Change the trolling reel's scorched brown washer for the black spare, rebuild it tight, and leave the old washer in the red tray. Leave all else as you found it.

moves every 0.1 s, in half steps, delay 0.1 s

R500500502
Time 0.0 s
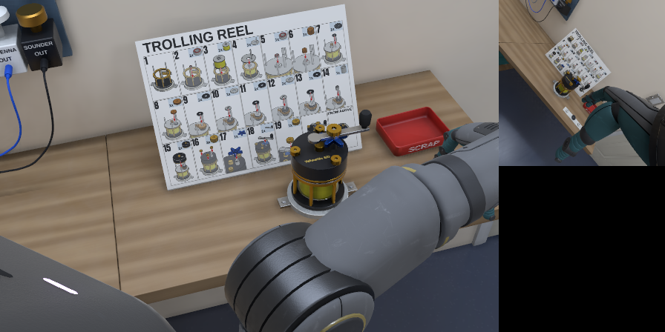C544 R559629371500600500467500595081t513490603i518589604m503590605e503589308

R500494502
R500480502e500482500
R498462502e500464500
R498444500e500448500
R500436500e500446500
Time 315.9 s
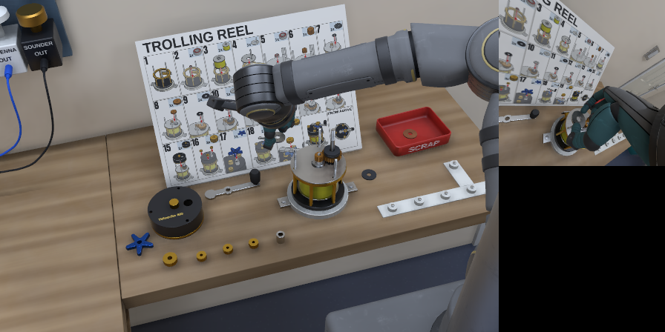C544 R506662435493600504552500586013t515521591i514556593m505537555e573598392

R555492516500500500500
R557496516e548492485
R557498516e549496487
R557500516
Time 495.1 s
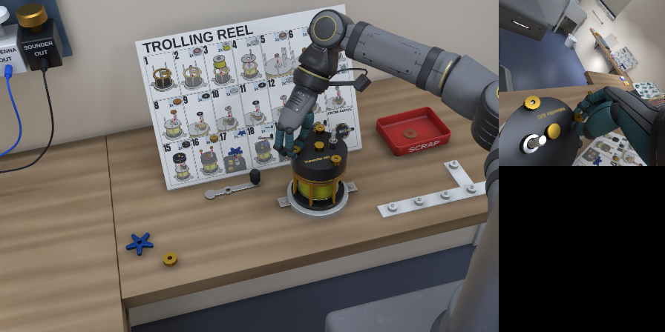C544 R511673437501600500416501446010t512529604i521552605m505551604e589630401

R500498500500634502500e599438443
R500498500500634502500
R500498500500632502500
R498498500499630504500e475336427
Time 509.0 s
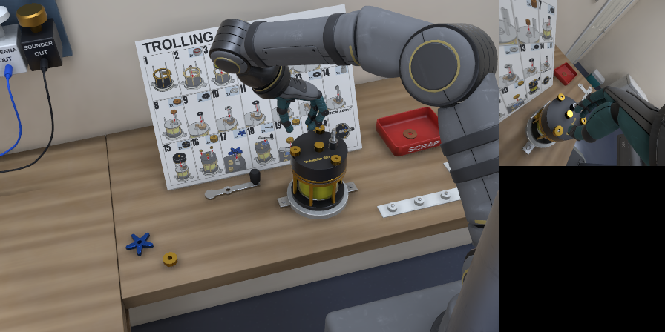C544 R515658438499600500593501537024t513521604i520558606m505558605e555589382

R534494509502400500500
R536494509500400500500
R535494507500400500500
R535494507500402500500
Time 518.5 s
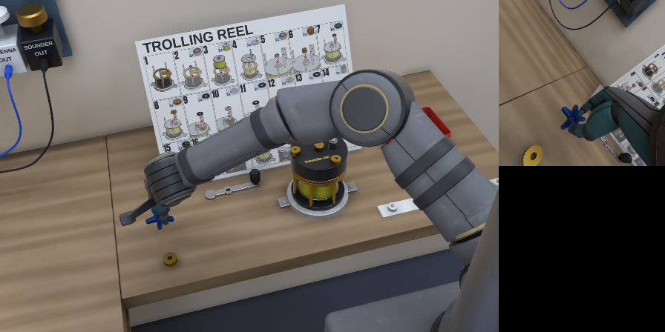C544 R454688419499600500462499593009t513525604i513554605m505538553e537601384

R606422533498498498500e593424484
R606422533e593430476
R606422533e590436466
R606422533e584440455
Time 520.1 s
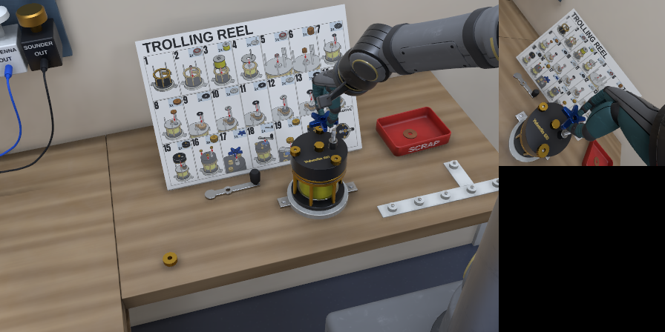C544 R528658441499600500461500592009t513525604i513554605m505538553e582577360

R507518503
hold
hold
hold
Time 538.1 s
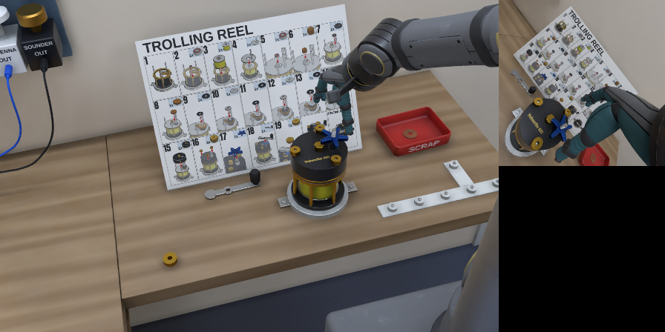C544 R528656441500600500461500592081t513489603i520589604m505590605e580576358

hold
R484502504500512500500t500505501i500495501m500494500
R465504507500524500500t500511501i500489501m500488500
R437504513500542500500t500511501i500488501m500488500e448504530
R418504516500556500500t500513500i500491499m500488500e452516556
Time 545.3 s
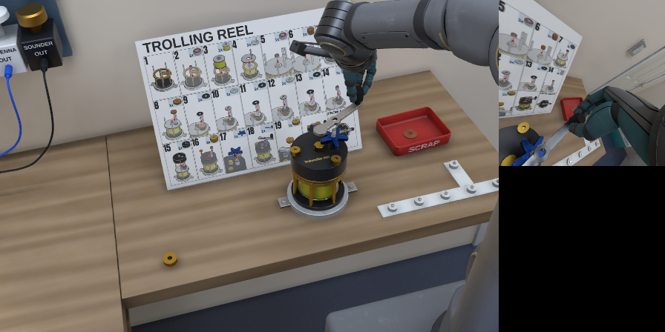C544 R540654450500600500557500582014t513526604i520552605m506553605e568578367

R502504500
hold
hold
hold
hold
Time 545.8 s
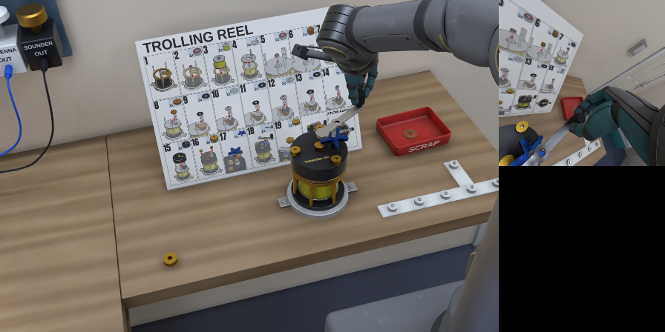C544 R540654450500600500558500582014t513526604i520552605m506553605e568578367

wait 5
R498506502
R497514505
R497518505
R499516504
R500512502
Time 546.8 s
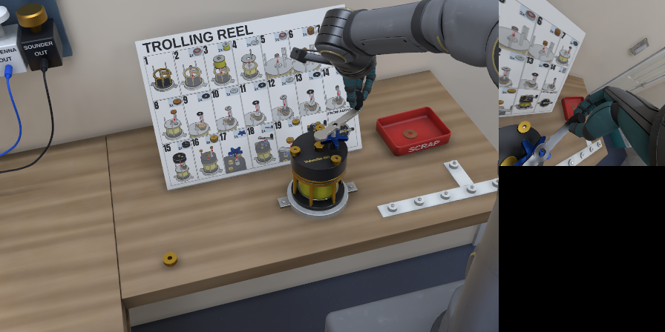C544 R539657451500600500557500582014t513526604i520552605m506553605e568579368

R500510500
R500510500
R500510500
hold
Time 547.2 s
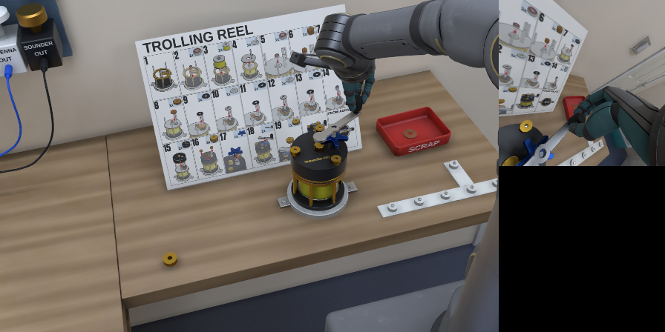C544 R539659451500600500558500582014t513526604i520552605m506553605e568579369

hold
hold
R502500502
hold
hold
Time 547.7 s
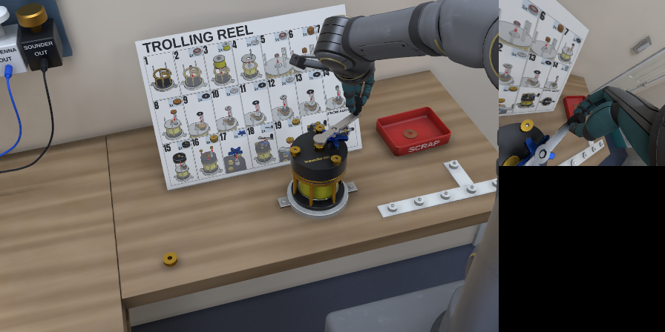C544 R539659451500600500557500582014t513526604i520552605m506553605e568579369

R502504500
R502508500
R500510500
R500510502
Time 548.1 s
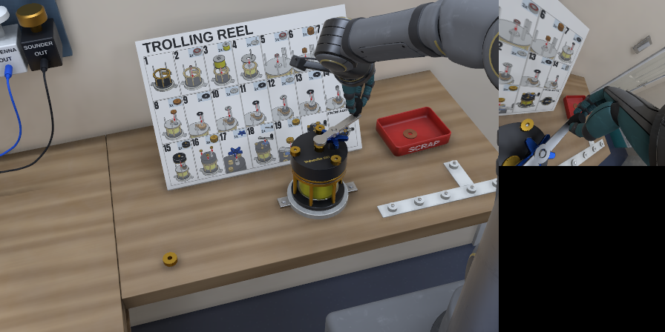C544 R539660451500600500558500582014t513526604i520552605m506553605e567580370

hold
hold
hold
R502500500t501511497i500495498m499494498
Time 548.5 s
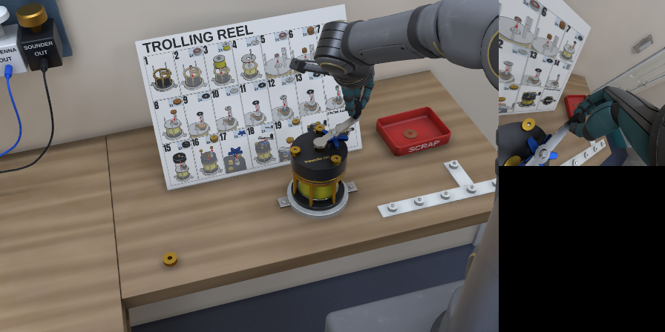C544 R539661451500600500558500582014t513526604i520552605m506553605e567580370

Rt500504499i500498499m500498499
Rt500499500i500501500m500501500
Rt500499500i499502500
Rt500499500i499502500m500502500
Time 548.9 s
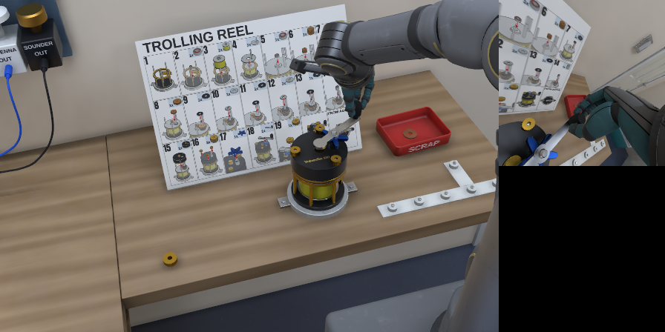C544 R539661451500600500558500582018t512524604i520553605m505554605e567580370

Rt500498500i500503500m500503500
Rt500495500i500506500m500506500
Rt500490500i500510500m500509500
Rt500492500i500508500m500507500
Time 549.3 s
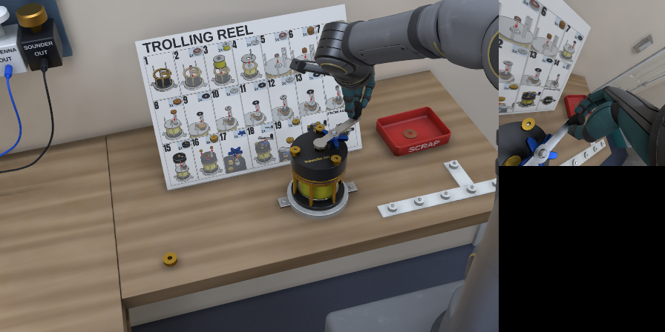C544 R539661451500600500558500582028t512519604i520559605m505560605e567580370

hold
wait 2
R500498502
R500484502
R500470500
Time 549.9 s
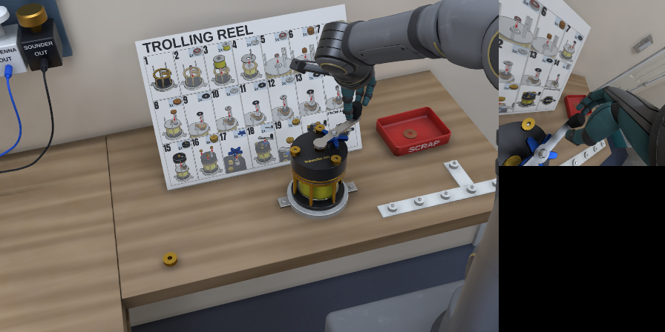C544 R539661451500600500558500582037t512514604i520564605m506564605e567580370

R500458500
R502456500
R502468502
hold
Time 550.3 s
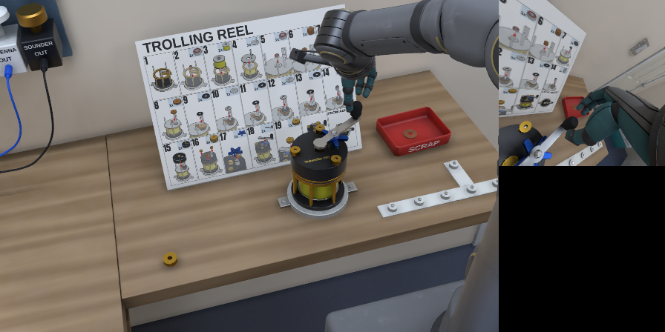C544 R539655451500600500558500582037t512514604i520564605m506564605e567578367

hold
R500498500
hold
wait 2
R487502494500492500500t501501500
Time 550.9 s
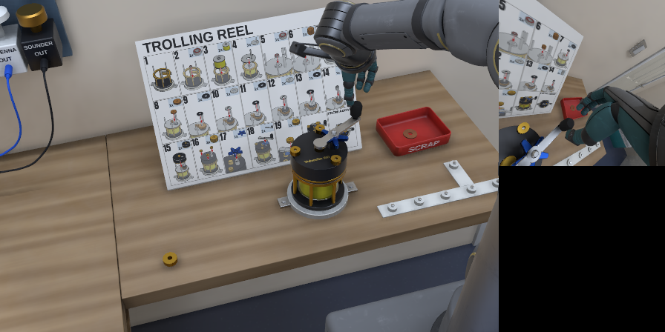C544 R539653451500600500558500582037t512514604i520564605m506564605e567578367

R467504483500482500500i500499500m500499500
R436506465500468500500t500501500
R412510451500456500500e493492481
R396512441500448500500
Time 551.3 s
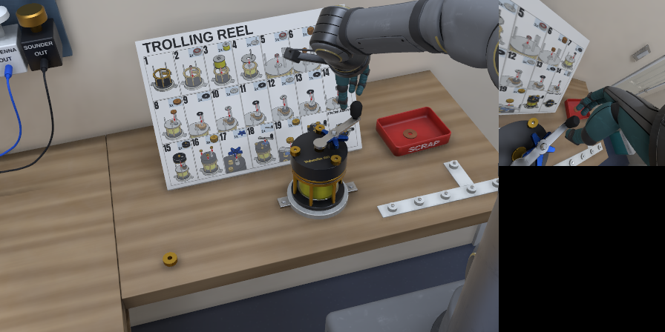C544 R533654447500600500548500588036t513515604i520563605m505563605e566577364

R389512436500446500500
R385512434500444500500
R385514434498444500500
R385518436498442502500
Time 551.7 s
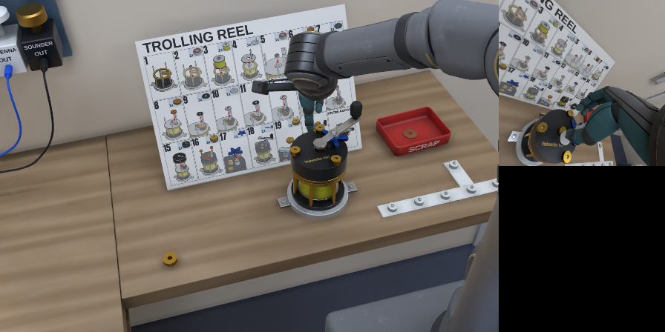C544 R514656436500600500518500598036t512515604i520563605m505563605e564576362

R388524438498442502500
R392538439500442502500
R396552441500444502500e480522543
R401564444500444500500
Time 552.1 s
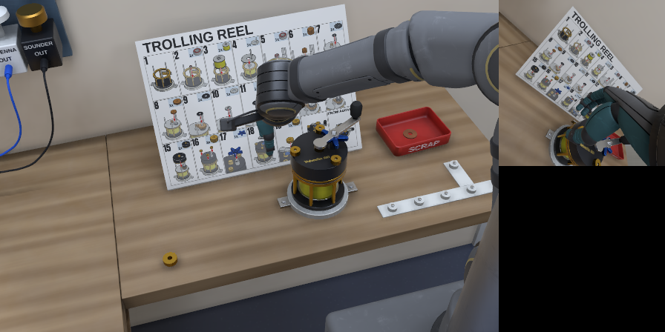C544 R494661426500600500484500599036t512515604i520563605m505563605e561578366

R405572446500444500500
R405574448500442502500
R407576447498442502500
R407576447498442502500
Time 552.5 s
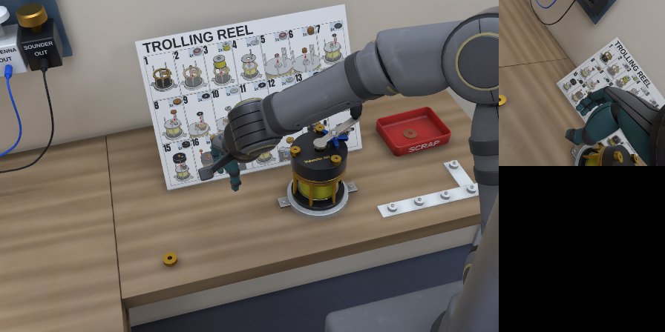C544 R480672418501600500457500590036t512515604i520563605m505563605e556583373

R407576447500444502500
R407574447500444502500e445566549
R412572451500446502500
R427558460500456502500
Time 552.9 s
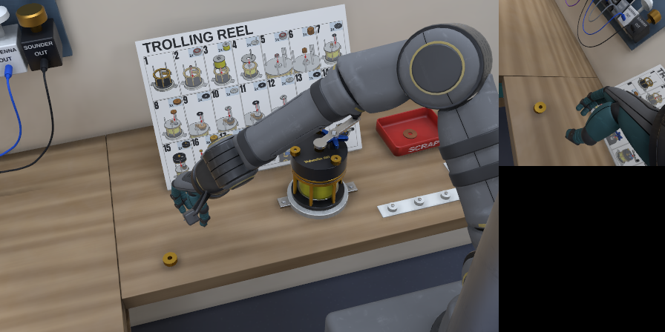C544 R462686408500600500427500568036t512515604i520563605m505563605e545595384

R447542472500468502500
R470522486500482502500
R487510496
hold
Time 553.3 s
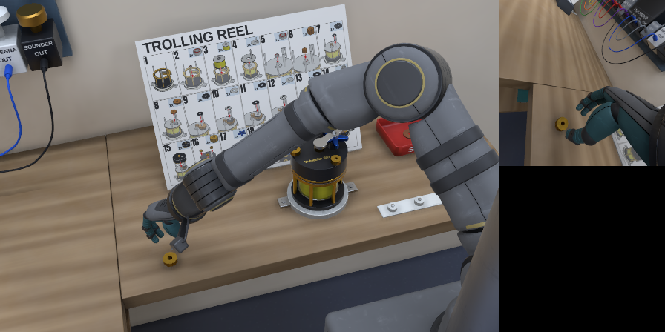C544 R453693403500600500415500553036t512515604i520563605m505563605e541601387

hold
R502498502500500500500
hold
hold
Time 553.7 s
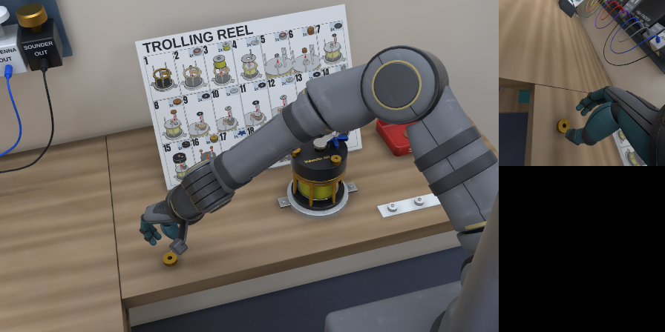C544 R452693403500600500415500553036t512515604i520563605m505563605e541601387

hold
Re508510513
R502500500e519526530
Re529546546
Re534560553
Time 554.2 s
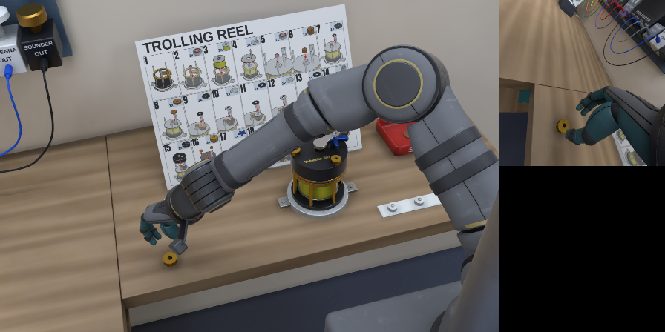C544 R453694403500600500415500553036t512515604i520563605m505563605e543605390

Re536570553
Re536578549
Re531580542
R500496502e523560529
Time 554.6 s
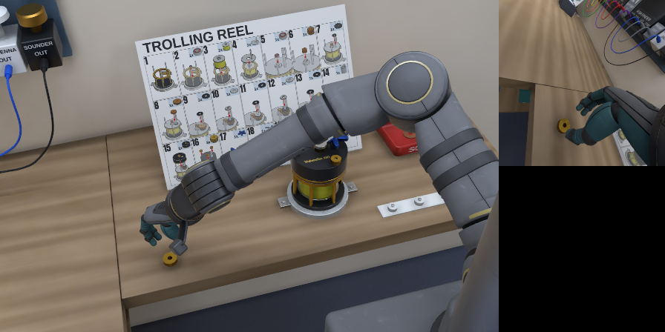C544 R453694403500600500415500553036t512515604i520563605m505563605e549617399

Re512532514
R502498502
hold
hold
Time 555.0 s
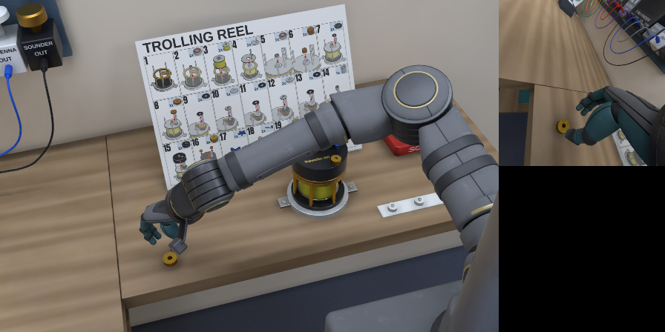C544 R453693403500600500415500553036t512515604i520563605m505563605e550621401

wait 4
R502512500
R502526500
R502544500
R502552502
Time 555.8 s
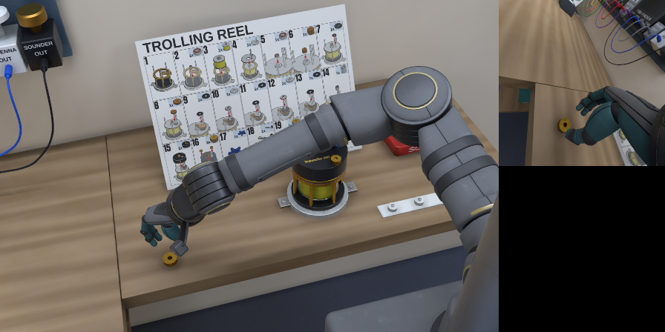C544 R453696403500600500415500553036t512515604i520563605m505563605e550623401

R502550502
R502536500
R502520500
hold
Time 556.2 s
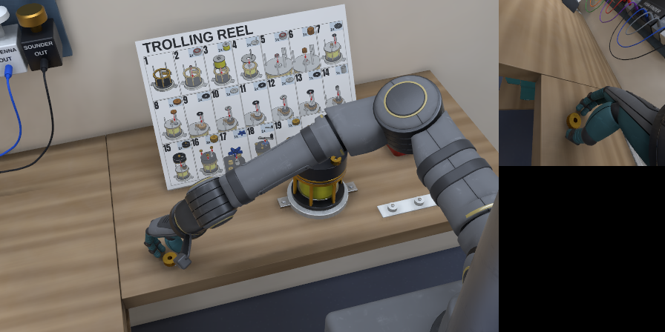C544 R453704403500600500415500553036t512515604i520563605m505563605e548626401

hold
Rt500503500i500497500m500497500
Rt500508500i500492500m500492500
Rt500512500i500488500m500488500
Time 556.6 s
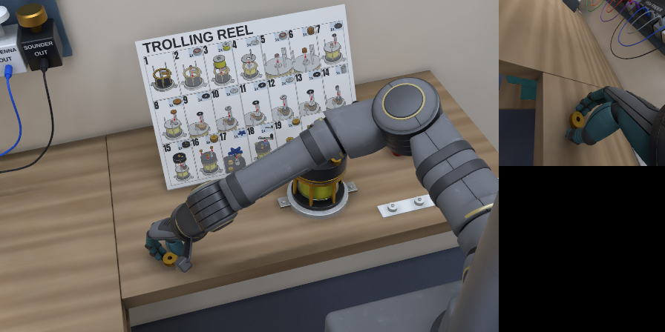C544 R453705403500600500415500553030t513518604i520560605m505560605e548626401

Rt500509500i500492500m500492500
Rt500504499i500499499m500498499
Rt501509497i499498499m500498498
Rt502515495i499495498m499495497
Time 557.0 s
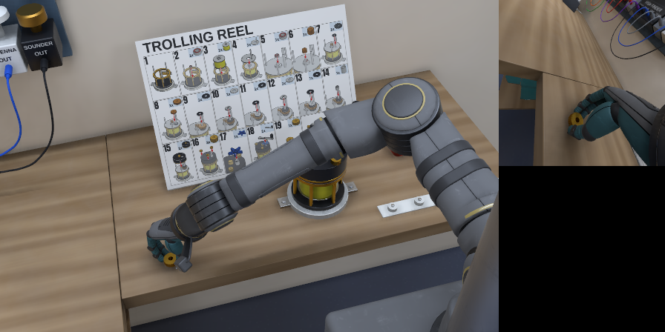C544 R453704403500600500415500553021t512522605i520556605m506556606e548626401

Rt501514496
Rt501513496i499491498m500492497
Rm500492497
hold
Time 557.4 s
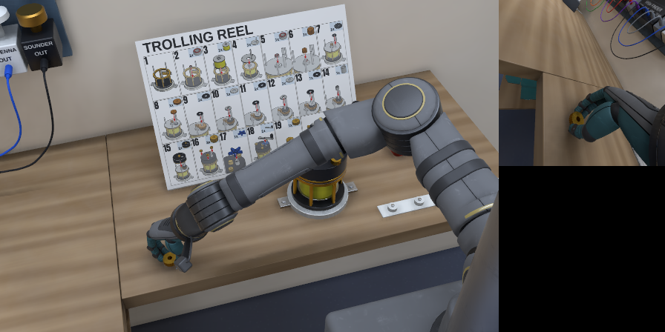C544 R453705403500600500415500553019t513524604i520555605m505555605e548626401

Ri499492498
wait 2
R502482502
R509462505500498500500e516484502
R531436516500484500500e550468507
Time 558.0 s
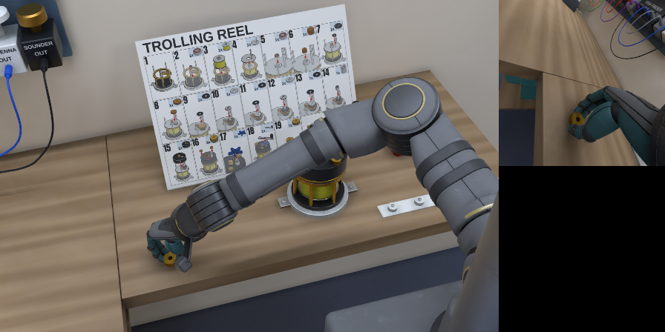C544 R453704403500600500415500553019t513523604i520555605m505555605e548626401

R555418528500468500500e580456508
R575406539500456500500e606452506
R585402544500450500500e616464503
R590400545500448500500e617486501
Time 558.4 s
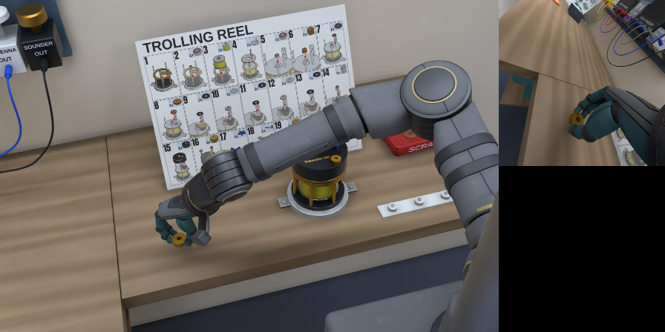C544 R462690407500600500407500537019t513523604i520555605m505555605e564618402

R592398547498446500500e611510499
R592398549498446500500e599526497
R592398549498446500500e584534495
R592398547500446500500e560536497
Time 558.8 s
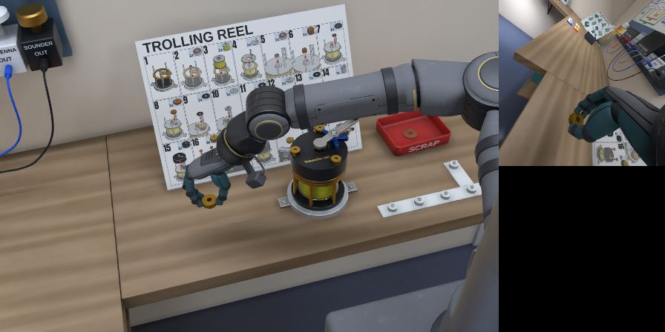C544 R477673415500600500400500508019t513523604i520555605m505555605e582621402

R594400547500444500500
R596406548498444500500
R603418551498444500500
R612440558498444498500
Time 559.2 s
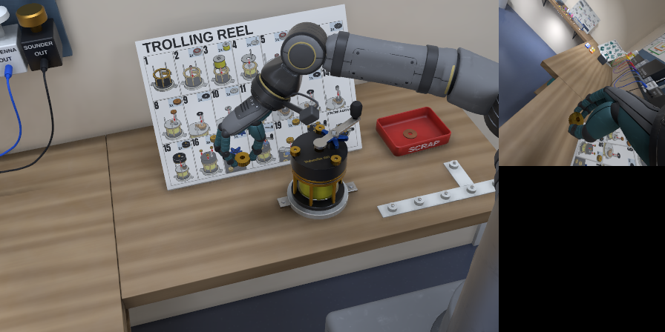C544 R490659422500600501402500480019t513523604i520555605m505555605e587624401

R618464561500444498500e508518501
R625484564500444498500
R625496564500446500500
R618512561498446498500
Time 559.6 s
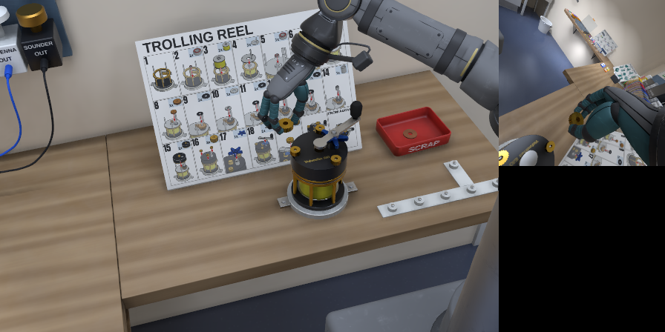C544 R512651433500600501415500447019t513523604i520555605m505555605e590627401

R605526553500448498500e486500504
R570544536500458498500e486504504
R537554519500472498500
R513552506500486498500
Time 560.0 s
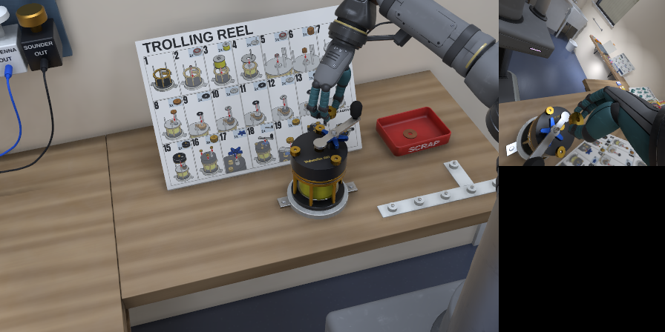C544 R528656441499600500433499426019t513523604i520555605m505555605e588628402

R502542502
R500530500
R500520500
R500512500
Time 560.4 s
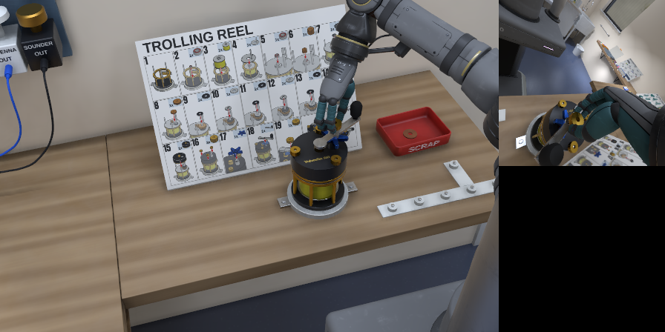C544 R529663441500600500436500423019t513523604i520555605m505555605e589630402

hold
Rm500494498
hold
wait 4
R500502502500546500500
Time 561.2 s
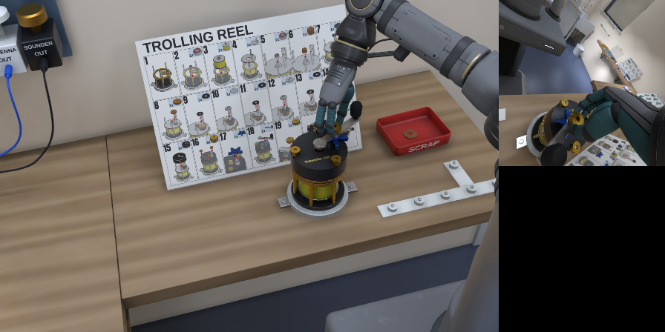C544 R529664441500600500436500423019t513524604i520555605m505555605e589631402

R500502502500592500500e591502460
R502502502500630500500
R502500502500640502500e617480428
R500500502500642502500
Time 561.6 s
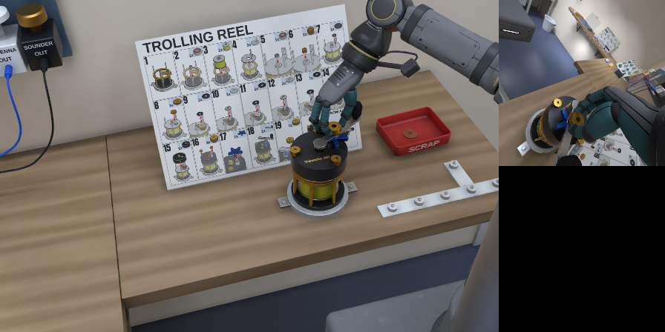C544 R529664441501600500407501464019t513524604i520555605m506555605e600630397

R500500502500644502500e575428420
R500502502500644502500
R500502502500642502500
R500502500501640504500e451332429
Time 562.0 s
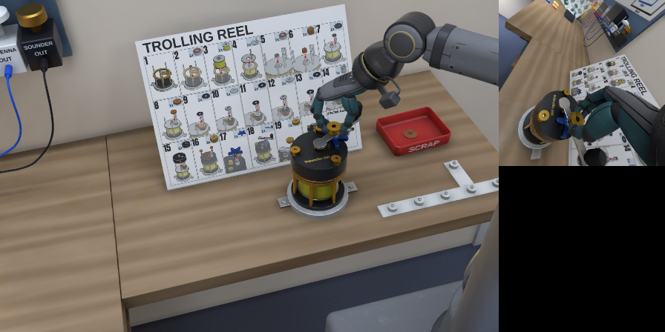C544 R529664441502600500411502545019t513523604i520555605m506555605e613619384

R500502500500638502500
R500502500500638502500e380364457
R500502502502640502500
R500502502502642500500e373442505
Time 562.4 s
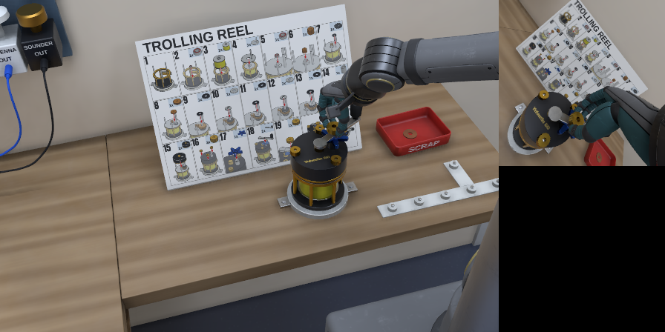C544 R529664441500600499480502598019t512523604i520554605m505555605e595588373

R500500502502644500500
R501500504502644500500e397510554
R500500502502644500500
R500502502500642498500e414550576
